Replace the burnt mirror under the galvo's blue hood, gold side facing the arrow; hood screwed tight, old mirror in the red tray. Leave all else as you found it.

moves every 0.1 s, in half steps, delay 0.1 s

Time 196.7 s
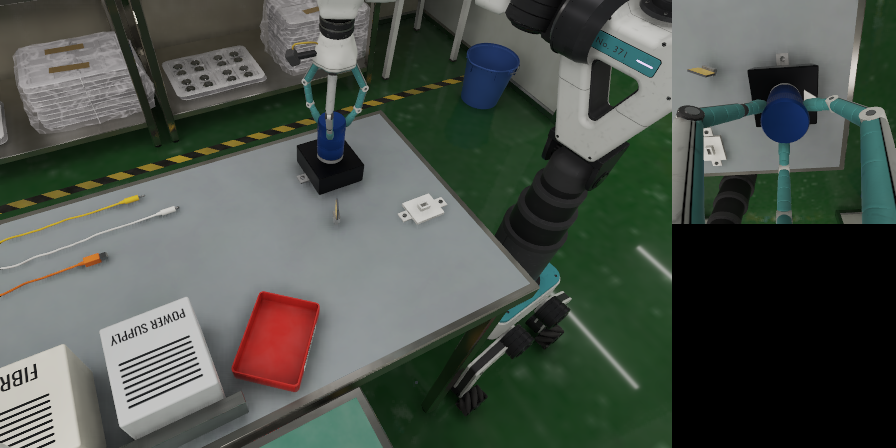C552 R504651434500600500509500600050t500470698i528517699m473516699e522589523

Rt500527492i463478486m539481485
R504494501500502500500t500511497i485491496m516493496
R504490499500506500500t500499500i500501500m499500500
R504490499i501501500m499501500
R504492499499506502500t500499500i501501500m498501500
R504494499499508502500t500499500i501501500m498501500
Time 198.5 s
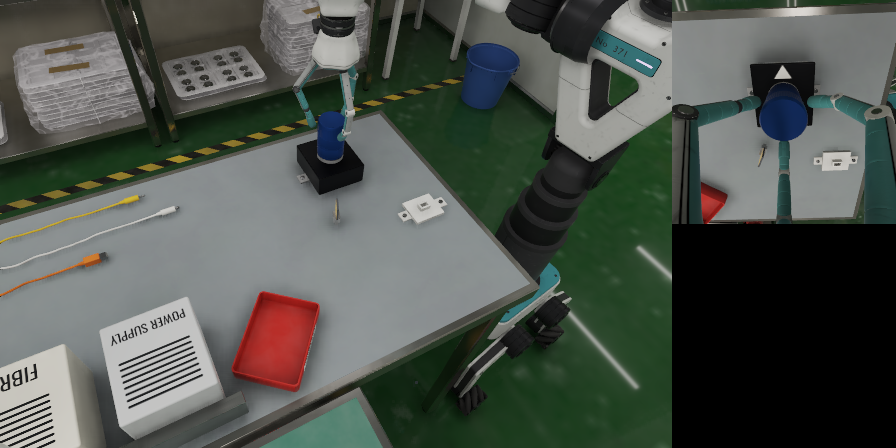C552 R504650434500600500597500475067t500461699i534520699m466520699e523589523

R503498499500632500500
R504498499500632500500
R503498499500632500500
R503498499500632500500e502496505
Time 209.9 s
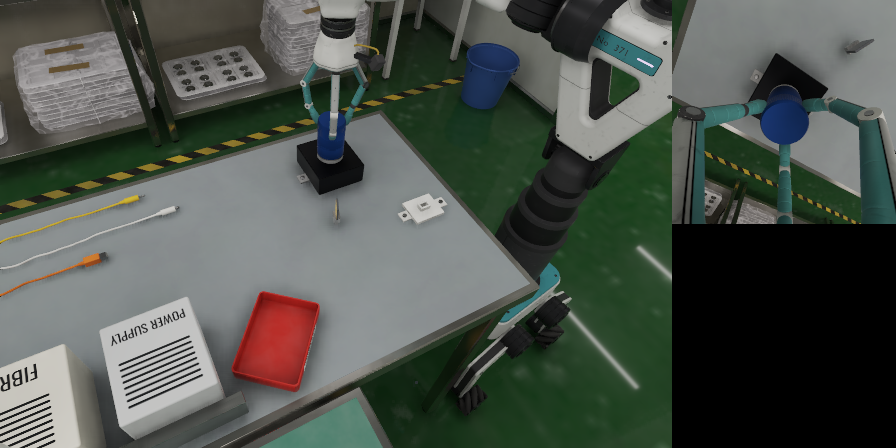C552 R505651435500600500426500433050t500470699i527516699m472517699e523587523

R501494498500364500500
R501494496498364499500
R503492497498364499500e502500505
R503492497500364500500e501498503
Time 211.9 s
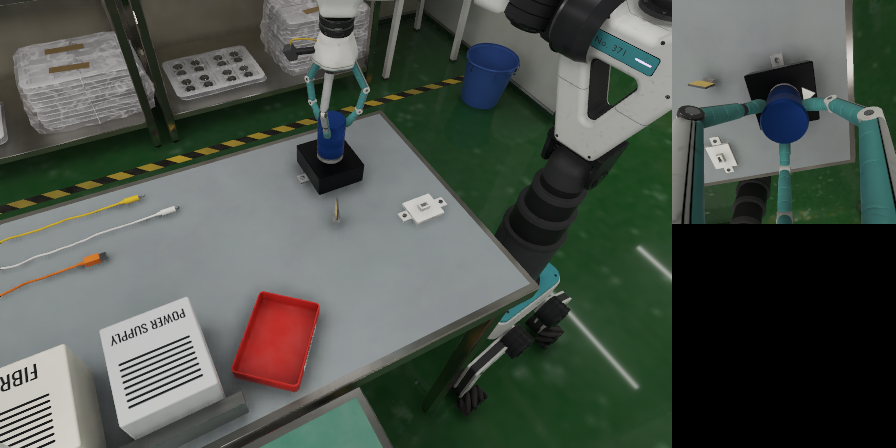C552 R504651434500600500514500599050t500469698i527515699m472517699e522589523

hold
hold
hold
R504496499
hold
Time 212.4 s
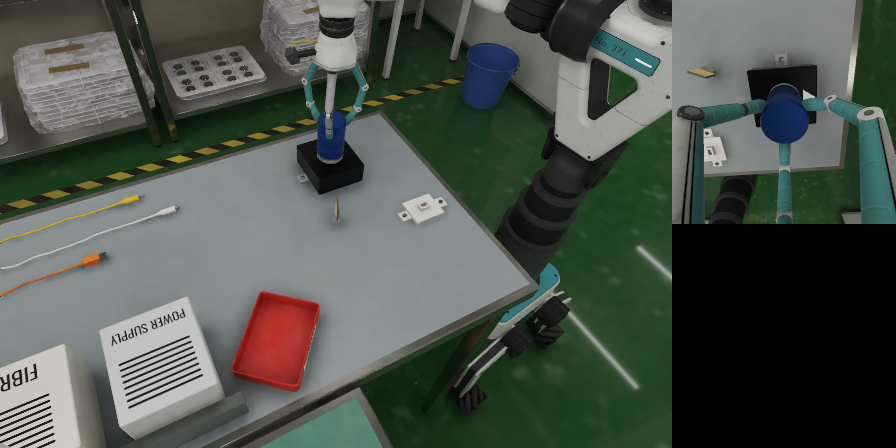C552 R504651434500600501510499600050t500469698i527515699m472517699e522589523

Rt500536488i454475479m543470479
hold
R503496499
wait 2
R504496499
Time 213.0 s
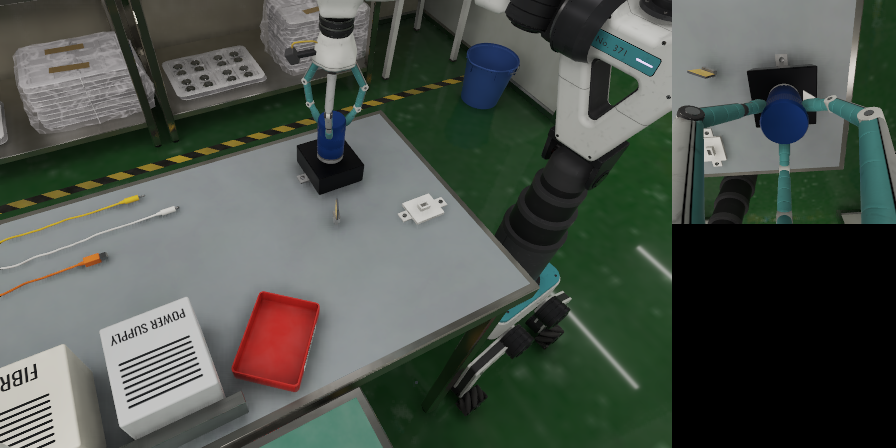C552 R504651434500600500509500600050t500469698i527516699m472517699e522589523

Rt500526493i467482488m532478488
R506492500500502500500t500508499i490495498m510493498
R506490500t500499500i501500500m499500500
R506490500498504499500t500499500i501501500m499501500
R506490500498506499500t500499500i500501500m498501500
R506494500500510500500t500499500i500501500m498501500
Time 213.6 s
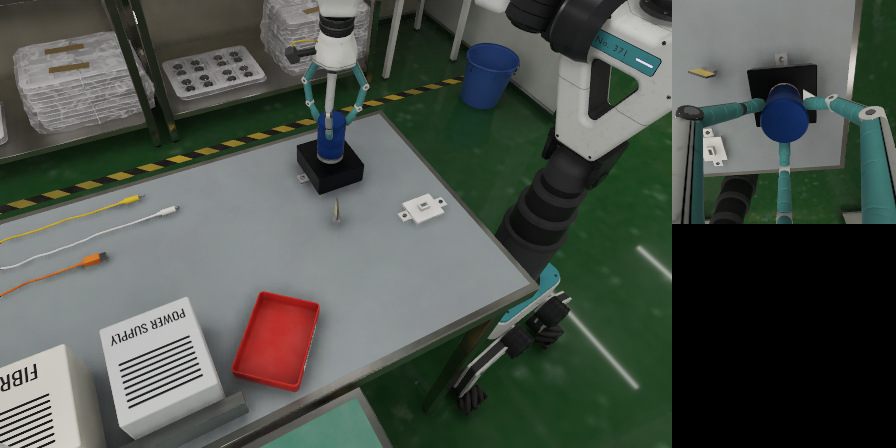C552 R504650434500600500511500599056t500467699i530517700m470518699e522589523

R504496499500522500500t500495500i504503500m496502500
R503498499500556500500t500494500i505503500
R503498499500594500500
R503498499502618501500i501501500
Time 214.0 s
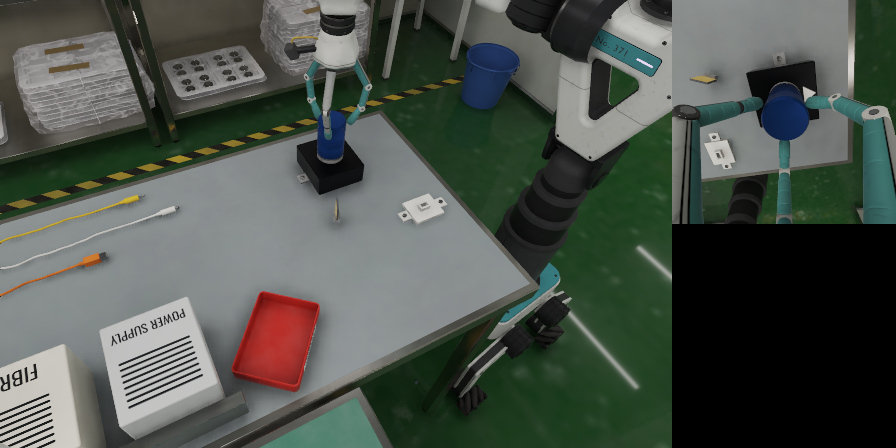C552 R504650434500600500531500595066t500461699i534520700m467520699e522589523

R503498499502628501500m499500500e501496503
R503498499500630500500
R502498501500630500500
R504498501500630500500
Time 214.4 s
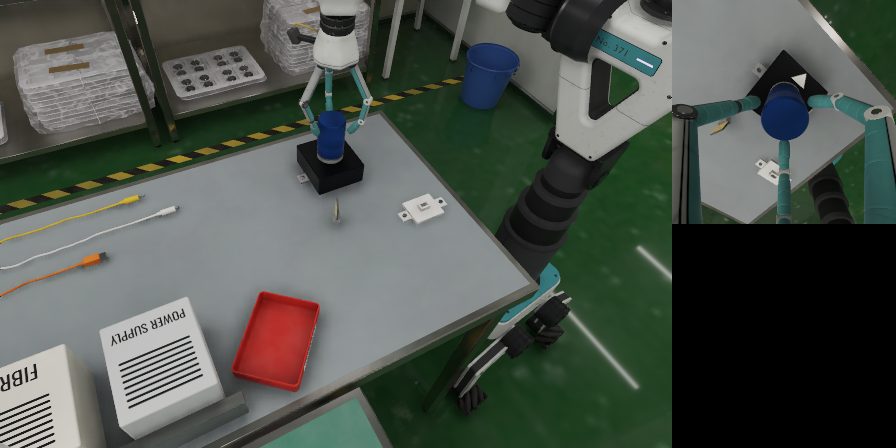C552 R504650434500600500588500548067t500460699i535520700m466520699e523589523

R503498499502630501500
R503498499502632501500e501494503
R503498499500632500500
R503498499500632500500
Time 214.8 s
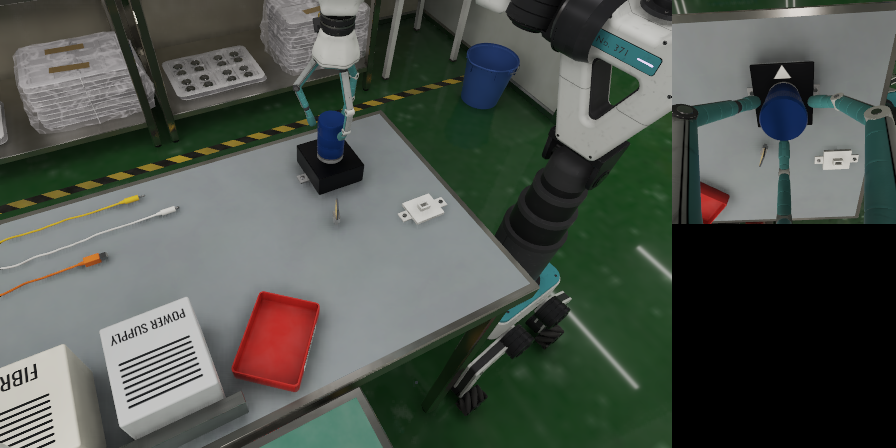C552 R504650434500600500596500473067t500460699i535520700m466520699e523588523

R504498501500630500500
R504498499500630500500
R504498499500630500500
R503498499500632500500e502496505
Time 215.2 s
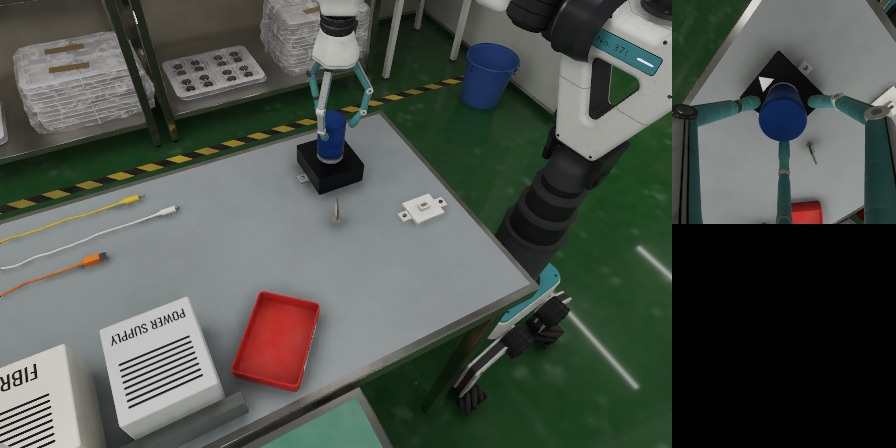C552 R504650434500600500550500413067t500460699i535520700m466520699e523588523

R502498501500632500500
R503498499500630500500
R504498499500630500500
R503498499500630500500
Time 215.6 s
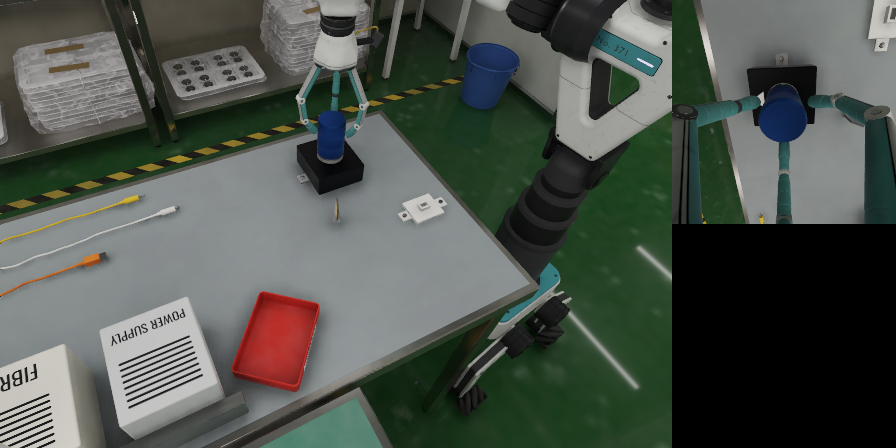C552 R504650434500600500474500403067t500460699i535520700m466520699e523588524

R503498499500632500500
R503498499500632500500e501496503
R502498501500622500500
R503498499500584500500
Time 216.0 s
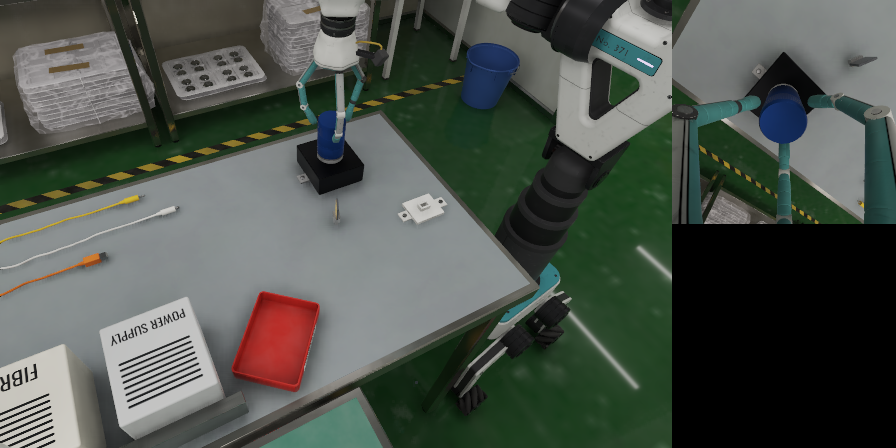C552 R504650434500600500414500449067t500460699i535520700m466520699e523587523

hold
hold
hold
hold
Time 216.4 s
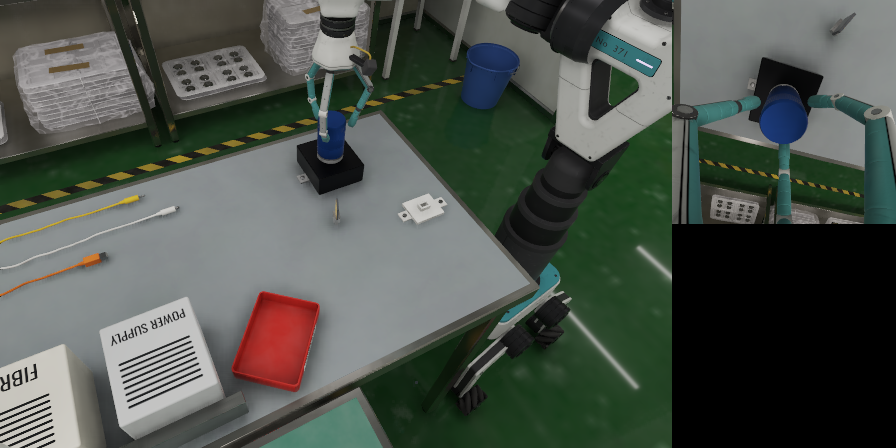C552 R504651434500600500403500474067t500460699i535520700m466520699e523587523

R504496501t500503500i497498500m502498500
Rt500504501i496497500m504497501
Rt500504501i496497500
Rt500505500i495497500m504498500
Rt500506500i495497500m505497500
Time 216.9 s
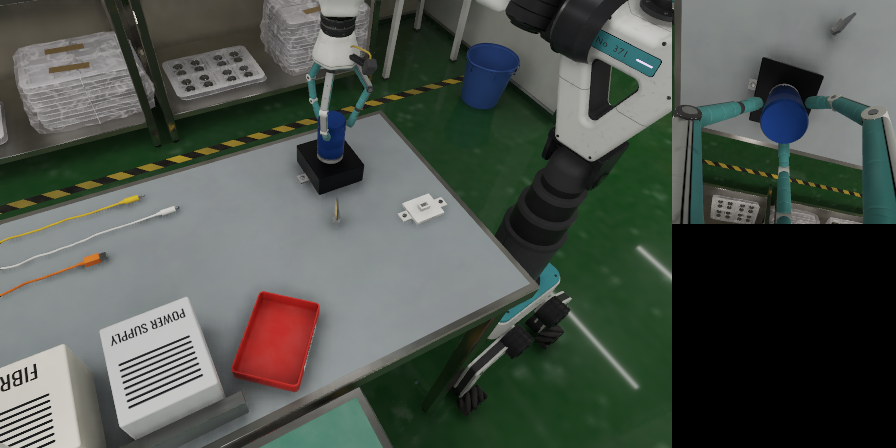C552 R504650434500600500403500474059t500464700i531518700m469518700e523587524

Rt500506500i495497500m501500500
Rt500502499i497499499m503498499
R503498499t500516495i479488493m522488493
Rt500530490i463478485m539477485
Rt500538487i454473479m548472479
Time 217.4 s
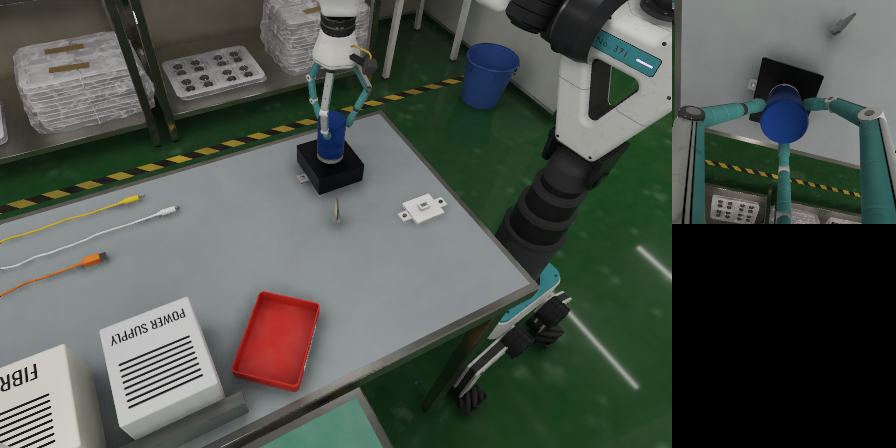C552 R504650434500600500403500474052t500469699i527516699m471517699e523587524

R503496499500490500500t500537487
R503496499500452500500t500536487
R503496499500410500500
R503494499500382500500
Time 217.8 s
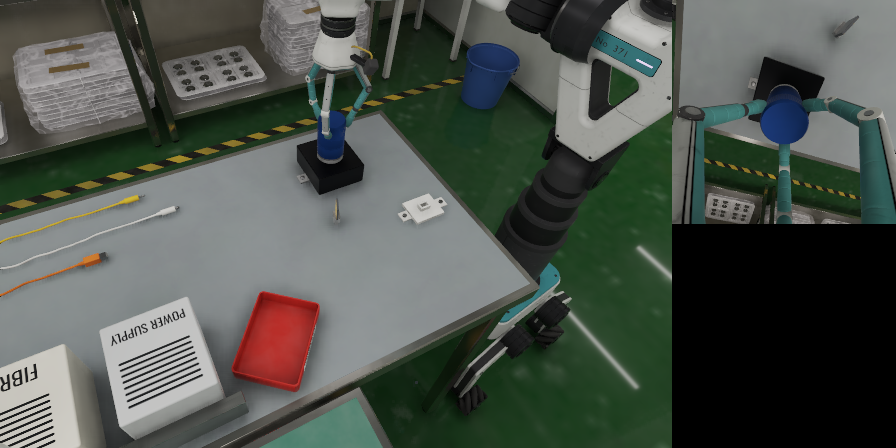C552 R505651434500600500408500460050t500470698i527516699m471517699e523588524

R503494499500370500500e501500503
R501494498500366500500
R501494498500366500500
R501494496500366500500
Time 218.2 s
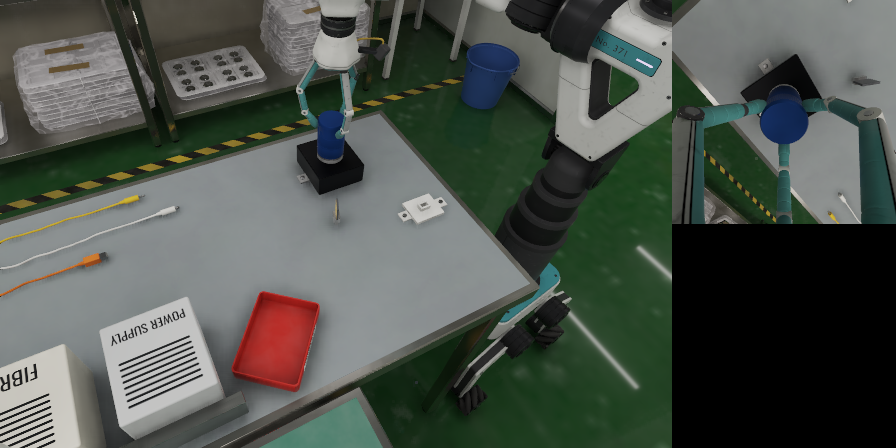C552 R504650435500600500461500408050t500469698i526515699m471517699e523588524

R501494496500366500500e500500500
R503494497500366500500
R503492497500366500500
R503492497500366500500
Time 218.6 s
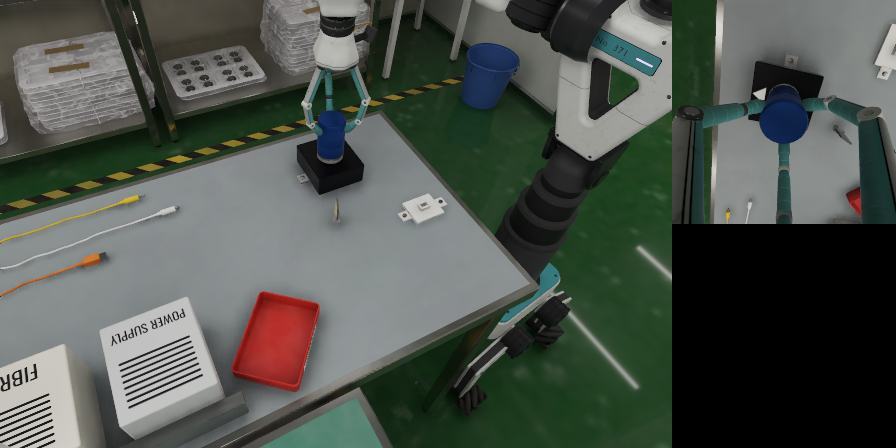C552 R504650435500600500538500407050t500469698i527515699m472517699e523588523

R504492495500366500500
R504492495500366500500i454476479m545472479e501502504
R506492496500366500500e501500503
R506492496498366499500e504498508
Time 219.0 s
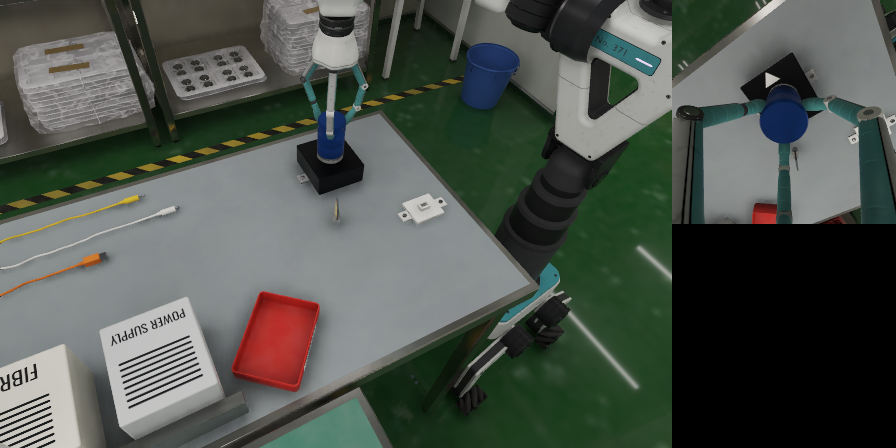C552 R504650435501600500592500462050t500469698i527515699m472516699e522589523

R506492496498366499500e504500508
R506490496497366501500e504502506
R506490496499364502500e502502505
R508490496499364502500
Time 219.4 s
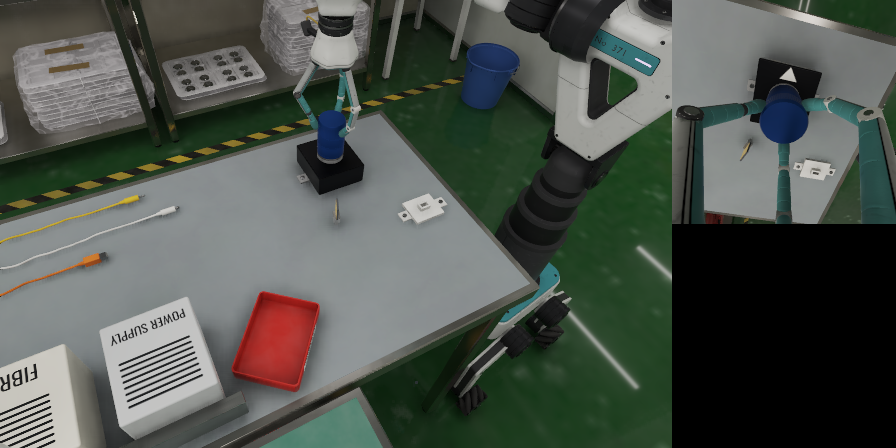C552 R504650435501600500592499539050t500469698i527515699m472516699e523589523

R508490496500364500500
R508490496500366500500
R508490496500376500500
R507490498498414499500
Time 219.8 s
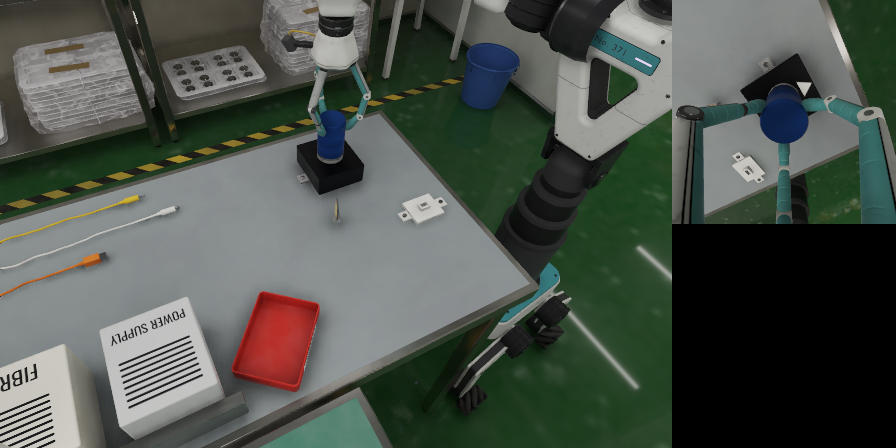C552 R504650434500600501537499593050t500469698i527515699m472517699e522589523

hold
hold
hold
R504498499500500500500
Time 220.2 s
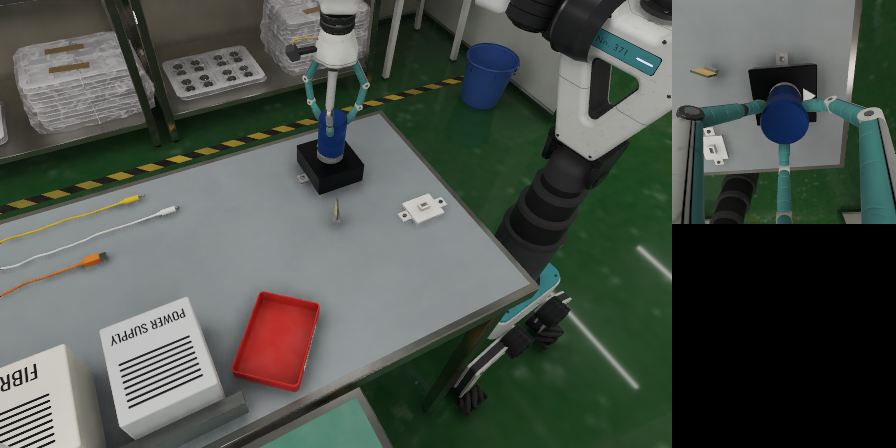C552 R504649434500600500510500600050t500470698i526516699m471517699e522589523

hold
R504496499
R504486499t500535489i455474479
R504472499
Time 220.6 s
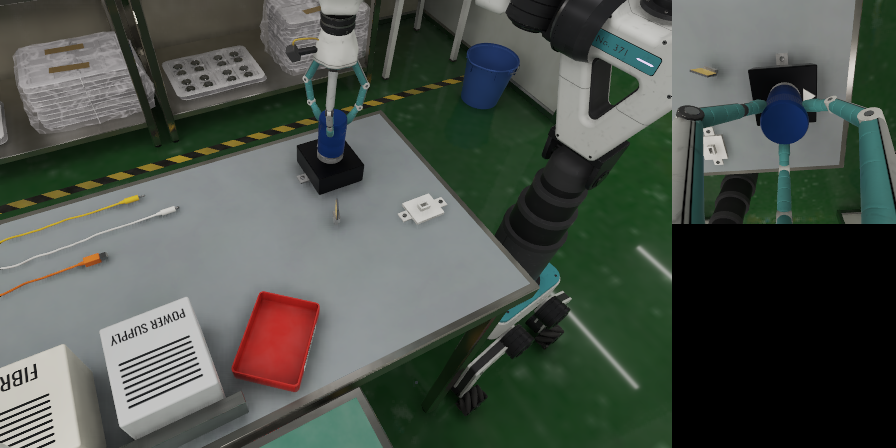C552 R504649434500600500510500600050t500470698i527516699m471517699e522589523

R504448499500504500500e501480498
R503424499500508500500
R501398498500522500500i456475480m544468479
R499382497500538500500
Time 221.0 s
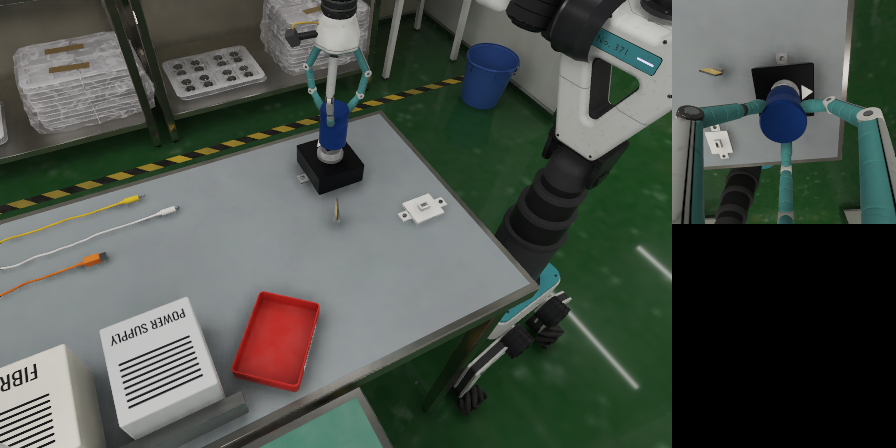C552 R504638434500600500515500599050t500469698i525515698m472520699e522585522

R476390490500554500500t500536488i458477481m543465479
R445418477500566500500
R415456465501574498500e476474447
R395488455500580500500
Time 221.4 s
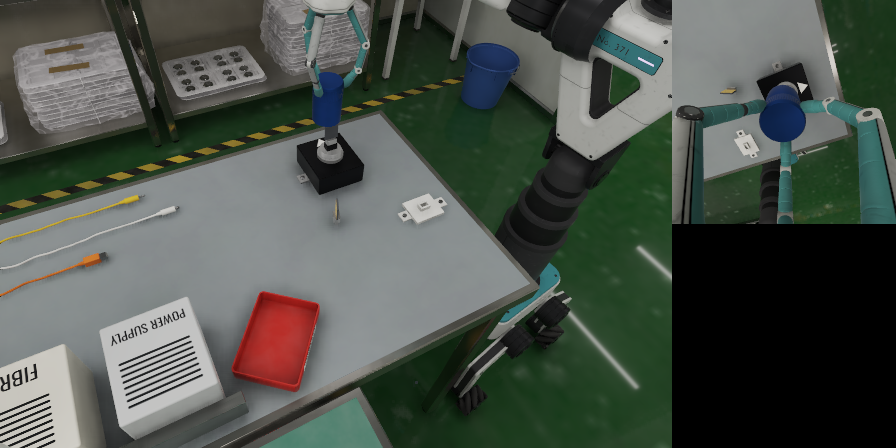C552 R496624431501600500549500587050t500469698i524515698m471519699e519580515

R391514454502582501500m544464478
R395536455501584503500
R409564463501584503500
R429590472501582503500e484524471
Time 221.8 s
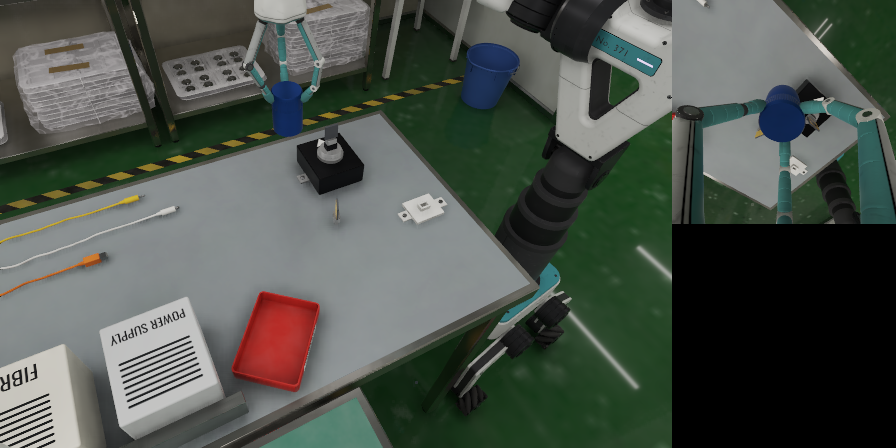C552 R478629424501600500585499553050t500469698i523515698m470518699e514580504

R455608483501578503500i461477482m544465478e491530489
R477620492499574502500e495540502
R492620497499564504500e499540510
R500614500499552502500
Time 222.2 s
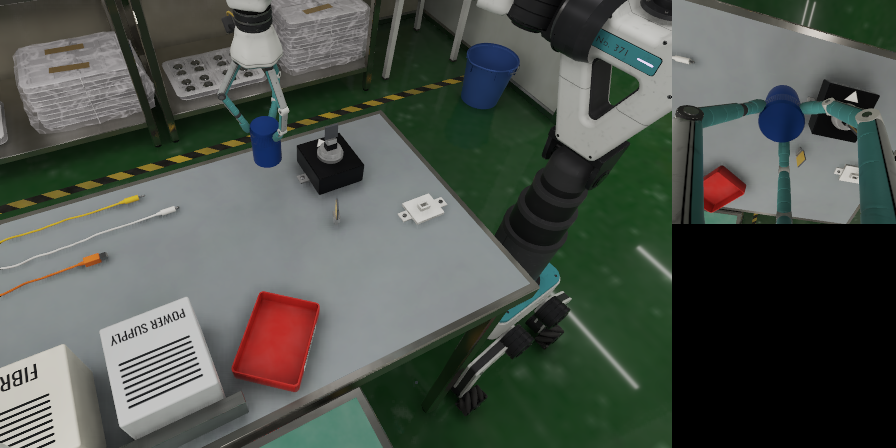C552 R471649421501600500599499512050t500469698i522515698m469518699e512585503

R503590499499536502500i463477483m545465478
R504570499499522502500
R502548501
R502534501
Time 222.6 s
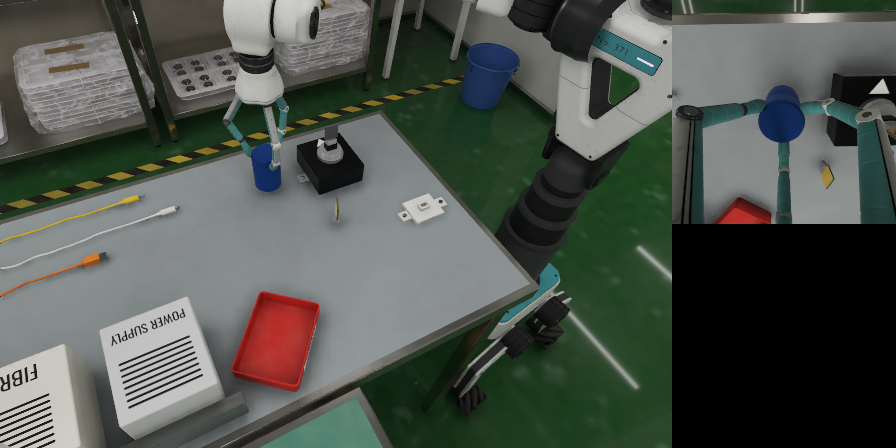C552 R471663421500600500600500495050t500469698i522515698m469518699e512590504

R502520501t499536488i464477484
R504512499
hold
hold
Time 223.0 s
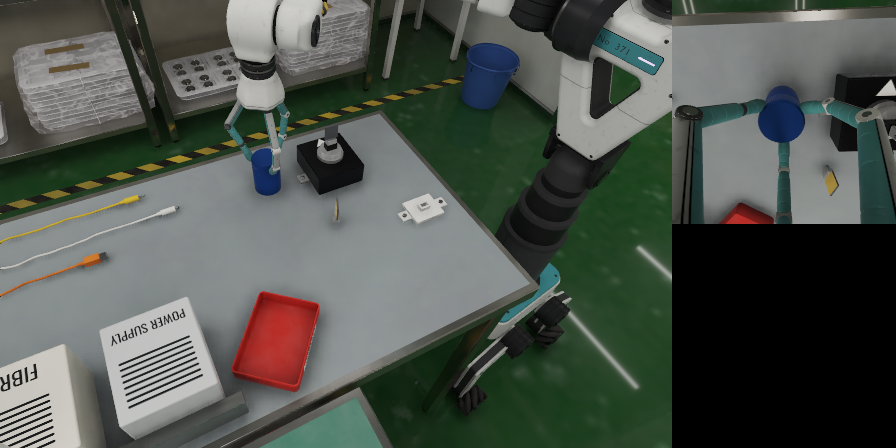C552 R471665421500600499600500494050t500468698i523515698m470517699e512591504

R501498498500500500500t499537488i465478485
hold
hold
hold
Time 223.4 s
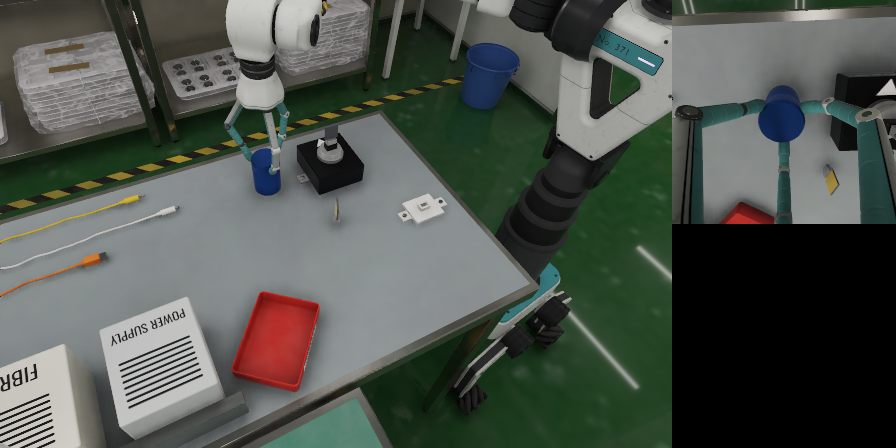C552 R471664421500600499600500494050t500468698i523514698m470518699e512591504

hold
R503496499500500500500t499537489i466479486m544464478
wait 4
Rt499537488i468479486
hold
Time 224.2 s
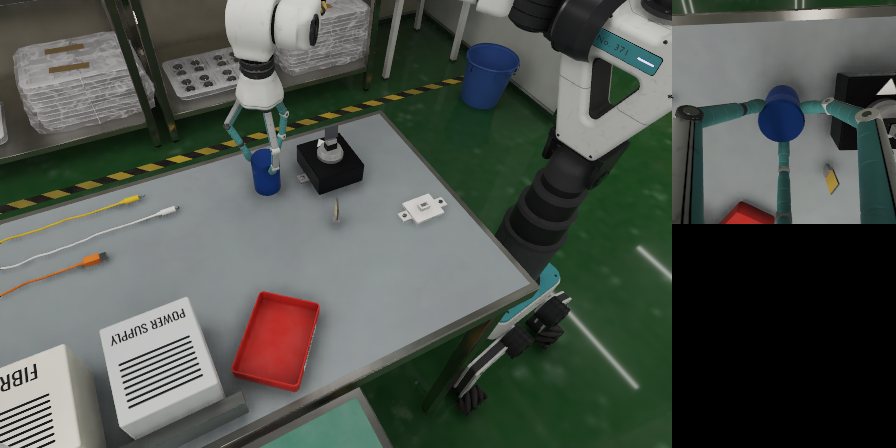C552 R471664421500600499600500494050t500468698i523514698m470517699e512591504

hold
R504504501t499530491i474483490m538473484
R504512501502502501500t500512497i490494497m514488496
R504512499t500499500i500501500m499500500
R504510499503502499500t500499500i501501500m499500500
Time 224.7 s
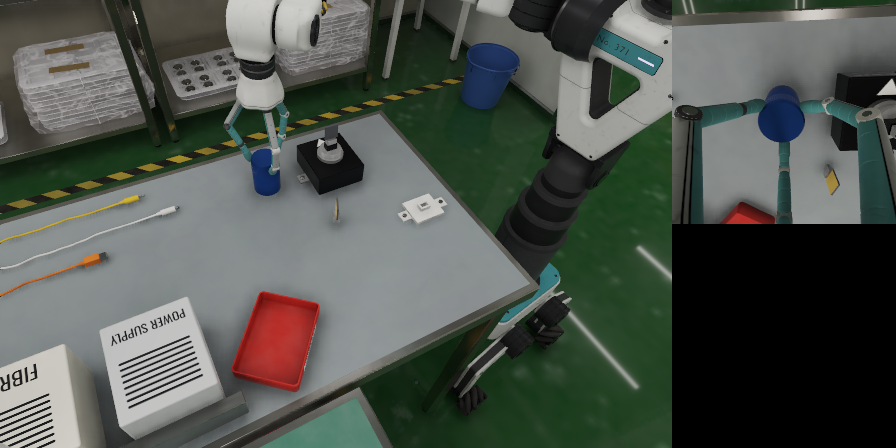C552 R471665421499600499600500493052t500467698i524515698m469518699e512591504

R504498499t500499500i501501500m498500500
R504474499500502500500t500499500i502501500m499501500
R504444501500506500500t500496500i505503500m496502500
R506422502500514500500t500492501i510505501m495503500
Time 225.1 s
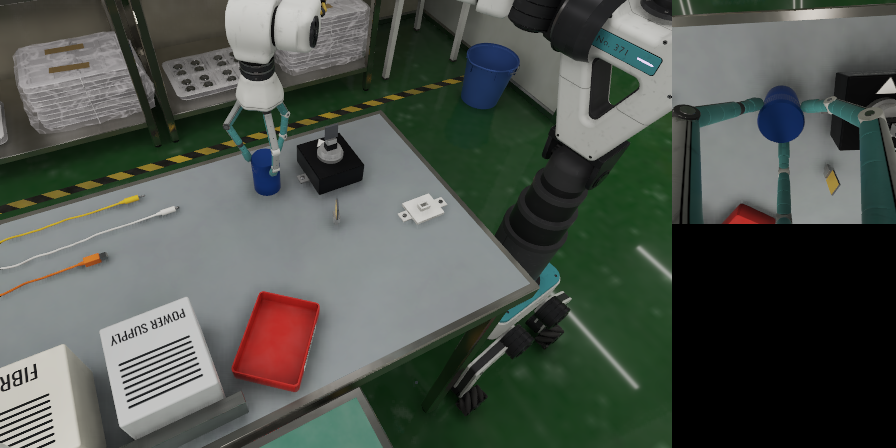C552 R471662421500600500600500492058t500464698i527517698m467519699e512590504

R518404504500534500500t500492501m496502500
R535398510500556500500t500497501i506503501m499501500
R563416519502572501500e516472533
R586446527502580501500e521478543
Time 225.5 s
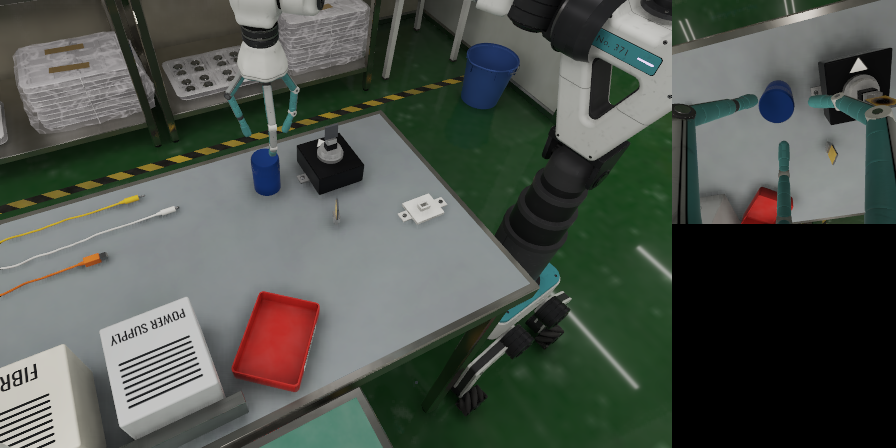C552 R476647423500600499594500465072t500457700i536521699m463521699e514585507

R603476531501582498500i501500500
R609494533501582498500
R607502534501576498500
R599504532501566498500
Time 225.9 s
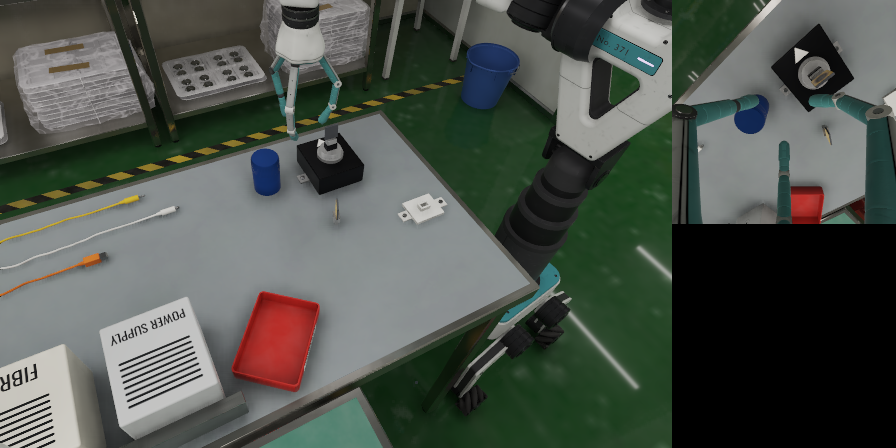C552 R493644429499600500567500426072t500458700i536521699m463522699e518585516

R582502526501548498500
R561502519501532498500
R537500510
hold
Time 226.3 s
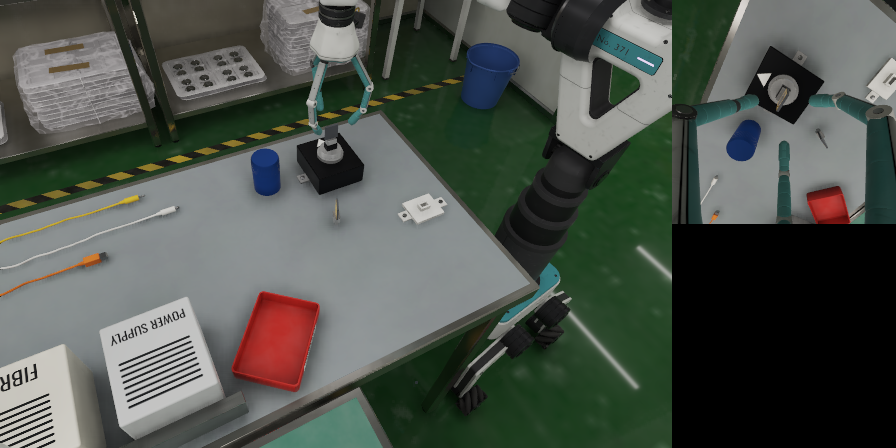C552 R504645432499600500548500412072t500458700i537521699m463522699e521586521

hold
hold
hold
Rt500516500i487493501m513492501
Ri488493502m511493502
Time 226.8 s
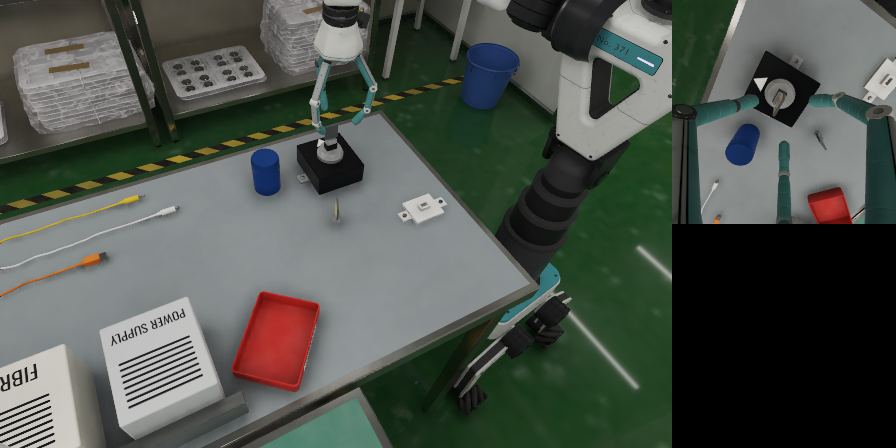C552 R505645433500600500548500412071t500458700i536521699m464521699e522586521

Ri488493501m512493501
Ri487492500m513493500
Ri486492499m514492499
Ri488493499m512493499
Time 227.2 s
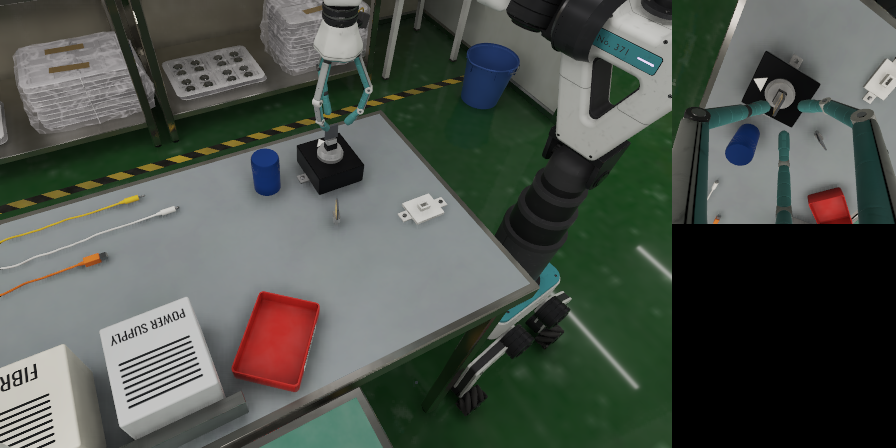C552 R505645433500600500548500412033t500473700i518510701m482511701e522586521

Ri494497499
hold
hold
R504516499
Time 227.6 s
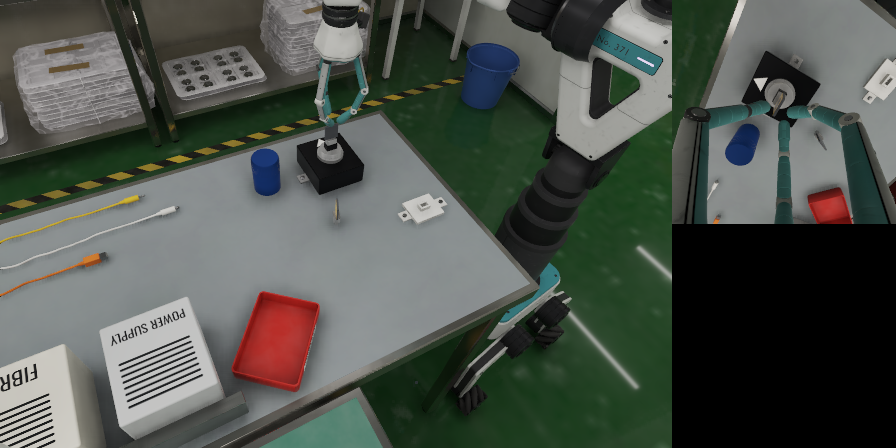C552 R505645433500600500548500412020t500473700i509506700m491506700e522586521

R504536499
R506554500
R504560499
R504558499
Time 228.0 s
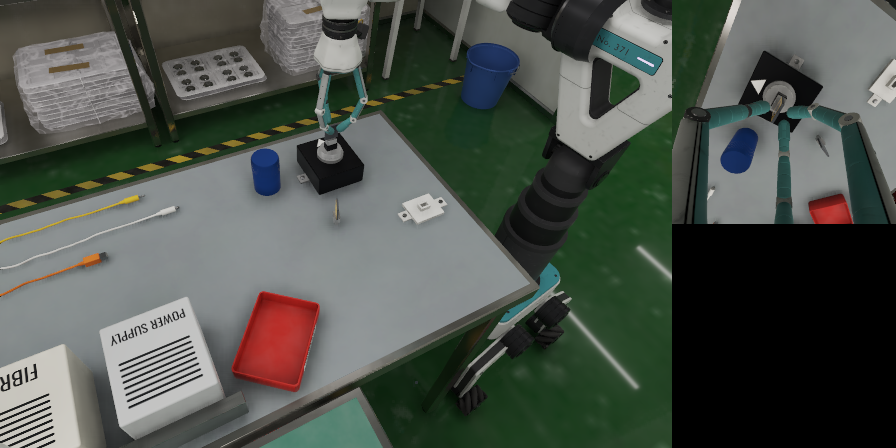C552 R505653433500600500548500412020t500473700i509506700m491506700e522588522

R503550499497502501500
R503532499
hold
R504500499500500500500
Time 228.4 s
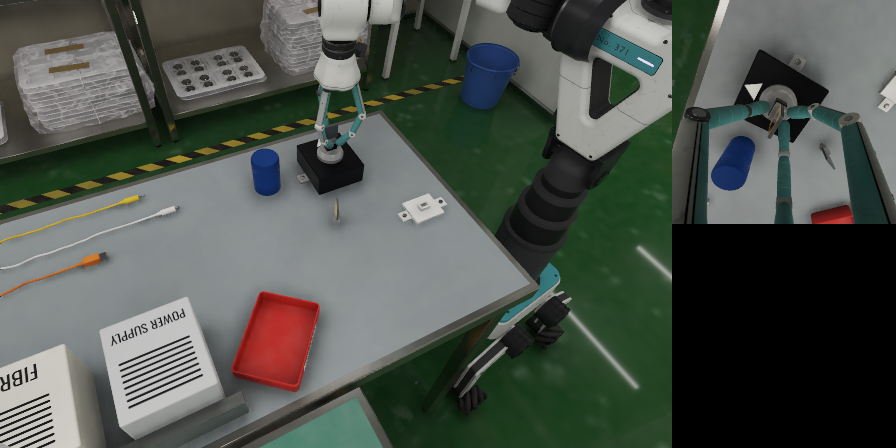C552 R505660432500600500547500412020t500473700i509506700m491506700e522591523

hold
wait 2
R503498499t500506500i495497500m505497500
hold
Rt500506500i495497500m505497500
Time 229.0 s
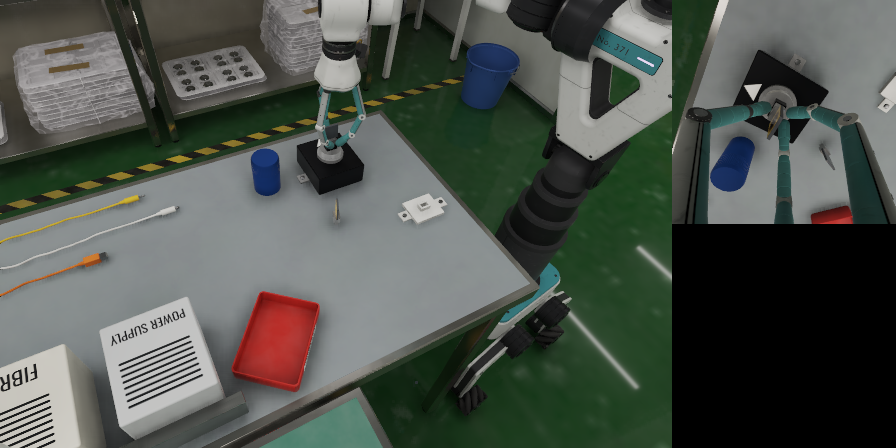C552 R505660432500600500547500412011t500478700i506504700m494504700e522591523

Rt500502499i499499499m502499499
Rt500508497i490494495m510494495
Rt500515495i481489491m518489491
Rt500520493i476486487m524486487
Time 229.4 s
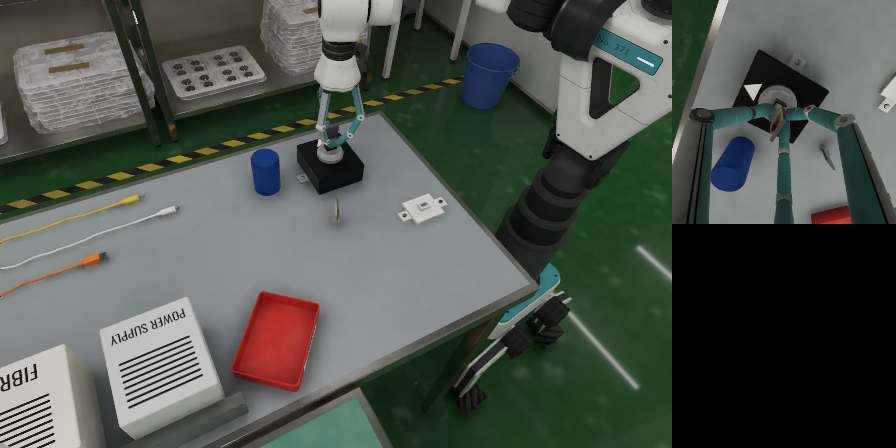C552 R505660432500600500547500412007t500480699i504502699m496502699e522591523

Ri477487488
Rm523487488
hold
R503490499
R503480499
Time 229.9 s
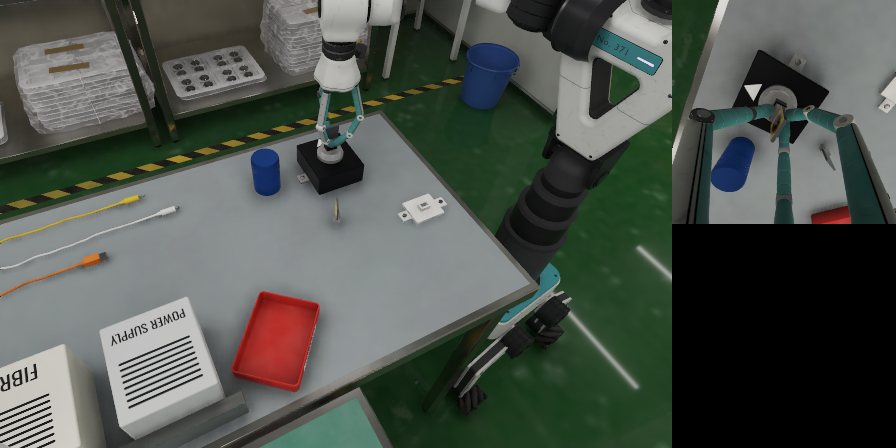C552 R505660432500600500547500412006t500481698i504502699m496502699e522591523

R503464499e502486501
R503448499e502482501
R500440481500496500500e491476482
R495438452500492500500
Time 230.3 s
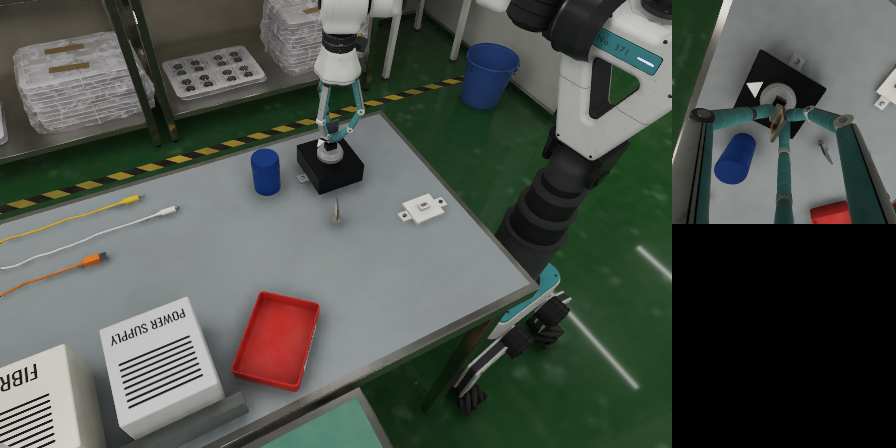C552 R505654432500600500547500412006t500481698i504502699m496503699e522588522

R489452416500488500500
R484472387502486501500
R483492371500484500500
R483502365500482500500
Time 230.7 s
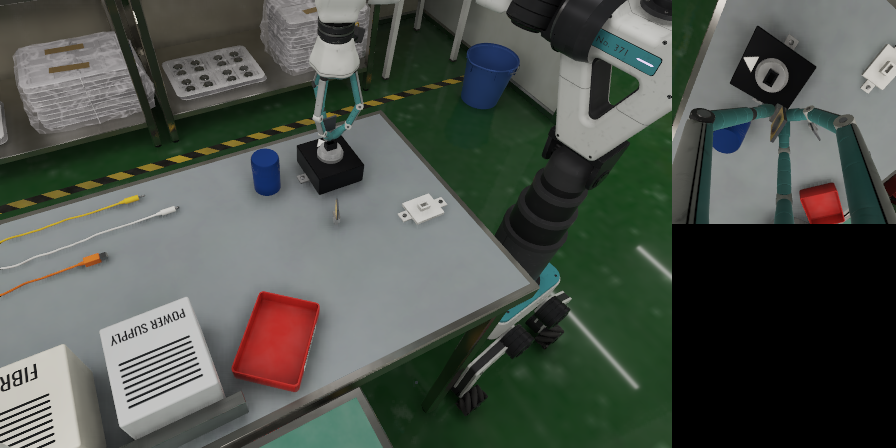C552 R503647418500600500553500415006t500481698i504502699m496503699e513583505

R481506364499480502500e464488376
R481506364499478502500e472488372
R481506364499478502500
R481506364497478501500
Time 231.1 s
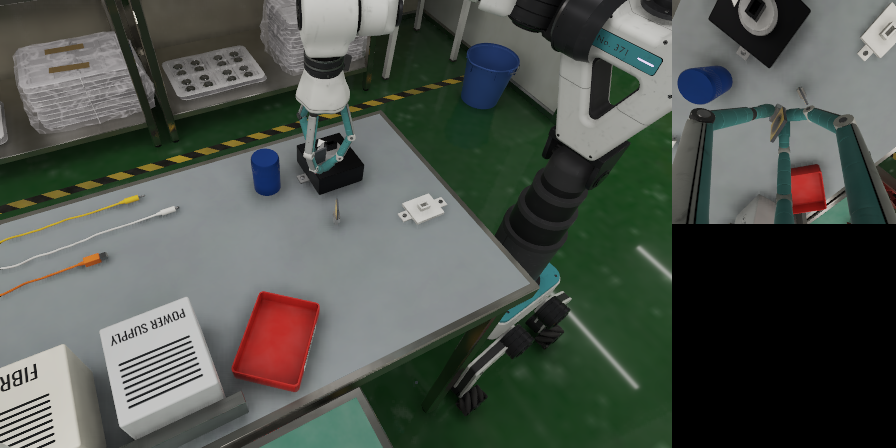C552 R499648395501600501563500422006t500481698i504502699m496503699e508581482

R480506366497478501500
R480506366497476501500
R480504366499476502500e510502366
R483506365499478502500
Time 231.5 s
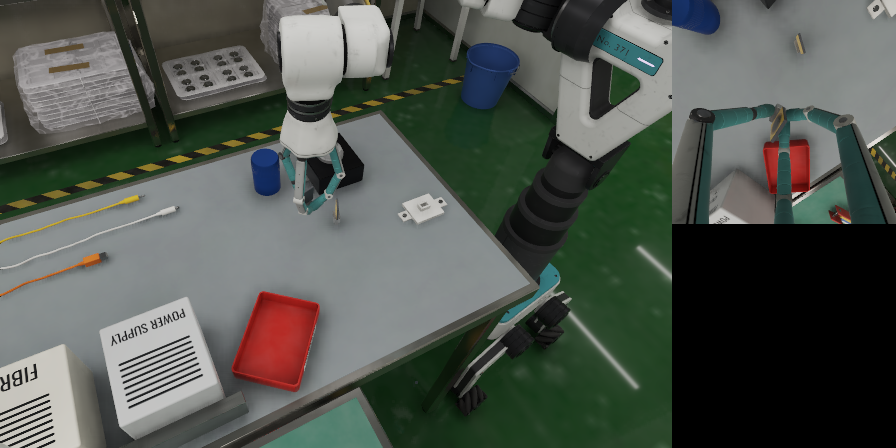C552 R495650371501600500573500432006t500481698i504502699m496503699e507581459

R483506365499478504500
R483504365497478503500
R480510366497480503500
R481524371499482502500
